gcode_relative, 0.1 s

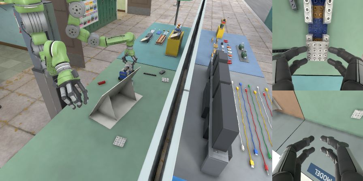R 559 -503 391, 63 -39 -67, 5 88 -47, 16, tips 18 -16 147, 18 16 147, -18 16 146, -18 -16 146. L 422 404 106, -1 1 -100, -100 -1 1, 53, tips 19 35 137, 18 -34 137, -18 -35 137, -18 36 138. Base. Camera 951 -921 880, -25 75 -61, 94 35 5

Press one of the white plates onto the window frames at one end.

T1 G91 G1 X0.0 Y0.0 Z0.0 A0.0 B0.0 C0.0 S16.1
T2 G91 G1 X8.8 Y-3.2 Z17.9 A0.0 B0.1 C0.7 S55.5
